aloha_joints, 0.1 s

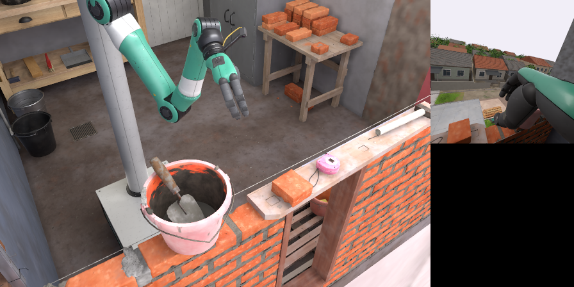R joints -26 29 131 -37 -102 38, 659 148 319, 51 12 -85, 74 -56 36, 44, tips 21 25 153, 30 90 155, 6 90 155. Camera 1339 -341 910, -65 38 -65, 53 85 -3
[-0.449, 0.499, 2.288, -0.647, -1.777, 0.670, 0.37, 0.021, 0.025, 0.153, 0.030, 0.090, 0.155, 0.006, 0.090, 0.155]

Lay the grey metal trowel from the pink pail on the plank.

[-0.368, 0.474, 2.305, -0.661, -1.744, 0.728, 0.33, 0.022, 0.027, 0.153, 0.030, 0.089, 0.155, 0.006, 0.089, 0.155]
